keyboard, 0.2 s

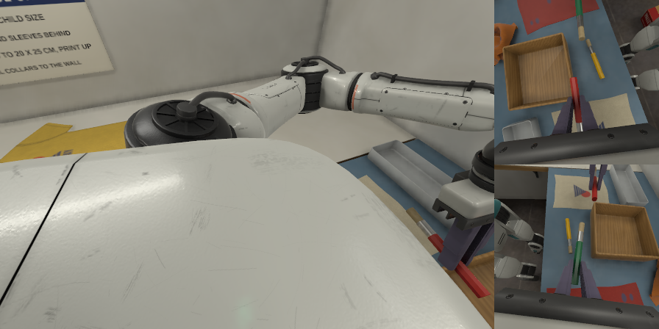R 385 395 -130, -8 87 49, 99 -1 17, 17. L 364 390 157, 13 97 -22, -97 8 -22, 17. Base. Head 80 45. Camera 526, 0 71 71, 100 0 0

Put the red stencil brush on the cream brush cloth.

R> x3 L> w1 x3 B 13 1 5.4
